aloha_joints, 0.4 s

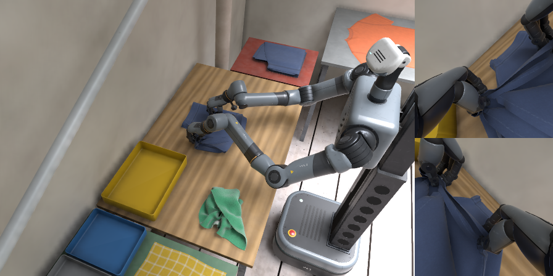R joints 43 13 -33 73 15 -65 29, 717 -47 37, 7 0 -100, 97 22 7, 0, tips 17 35 123, 24 49 125, 6 49 125, -13 47 121. L joints 42 22 -32 75 20 -64 31, 731 131 39, 6 0 -100, -99 12 -6, 0, tips 17 -38 123, 24 -55 124, 6 -54 125, -13 -48 121. Torso joints 611. Base. Camera 263 1069 1234, 26 -60 -75, -92 -40 0
[0.730, 0.380, -0.553, 1.304, 0.349, -1.111, 0.537, 0.00, 0.017, -0.038, 0.123, 0.024, -0.055, 0.124, 0.006, -0.054, 0.125, -0.013, -0.048, 0.121, 0.749, 0.219, -0.570, 1.271, 0.256, -1.127, 0.505, 0.00, 0.017, 0.035, 0.123, 0.024, 0.049, 0.125, 0.006, 0.049, 0.125, -0.013, 0.047, 0.121, 0.611, 0.000, 0.000, 0.000]

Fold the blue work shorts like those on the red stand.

[0.729, 0.376, -0.557, 1.288, 0.344, -1.095, 0.537, 0.00, 0.022, -0.075, 0.103, 0.022, -0.034, 0.114, 0.006, -0.040, 0.118, -0.013, -0.048, 0.121, 0.749, 0.216, -0.572, 1.256, 0.254, -1.113, 0.505, 0.00, 0.022, 0.071, 0.105, 0.022, 0.025, 0.111, 0.006, 0.036, 0.118, -0.013, 0.048, 0.121, 0.611, 0.000, 0.000, 0.000]
